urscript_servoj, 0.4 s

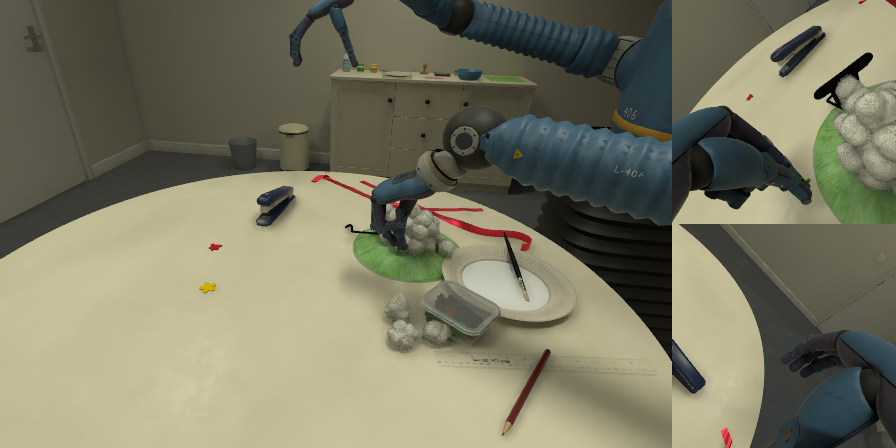R joints 111 10 -82 74 -114 86 -117, 874 127 338, 0 0 -100, 100 0 0, 116, tips 15 -27 139, 23 111 142, 6 111 142, -11 111 137. L joints 66 80 -58 112 79 -55 20, 675 488 83, -2 -10 -100, -97 25 -1, 0, tips 15 -29 144, 15 -44 141, 6 -35 78, -9 -36 58. Torso joints 238. Camera 692 1078 433, 14 -87 -48, -99 -16 2
servoj([1.9321, 0.1789, -1.4390, 1.2970, -1.9914, 1.5013, -2.0368]) # right
rq_move(0) # right
set_thumb([0.015, -0.027, 0.139]) # right
set_index([0.023, 0.111, 0.142]) # right
set_middle([0.006, 0.111, 0.142]) # right
set_ring([-0.011, 0.111, 0.137]) # right
servoj([1.1476, 1.4041, -1.0061, 1.9628, 1.3734, -0.9526, 0.3421]) # left
rq_move(255) # left
set_thumb([0.015, -0.029, 0.144]) # left
set_index([0.015, -0.044, 0.141]) # left
set_middle([0.006, -0.035, 0.078]) # left
set_ring([-0.009, -0.036, 0.058]) # left
set_torso([0.238])

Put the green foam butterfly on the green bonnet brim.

servoj([1.1152, 1.4080, -1.0199, 2.0190, 1.3174, -0.9230, 0.4117]) # left
set_thumb([0.013, -0.038, 0.144]) # left
set_index([0.017, -0.036, 0.137]) # left
set_middle([0.006, -0.035, 0.074]) # left
set_ring([-0.009, -0.035, 0.058]) # left
